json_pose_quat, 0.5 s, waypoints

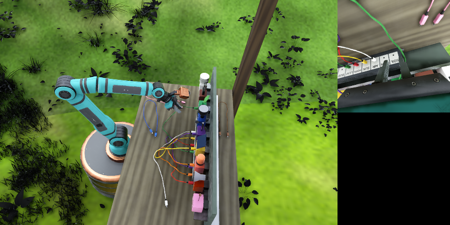R 506 125 948, 66 8 -75, -6 100 5, 28. Base. Camera 662 -924 2198, -14 62 -77, 97 23 2
{"arm": {"position": [0.506, 0.125, 0.948], "rotation": [0.352, -0.022, 0.935, 0.032], "gripper": 0.028}, "base": [0.000, 0.000, 0.000]}

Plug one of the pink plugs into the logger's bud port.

{"arm": {"position": [0.485, 0.234, 0.914], "rotation": [0.426, -0.012, 0.904, 0.008]}}
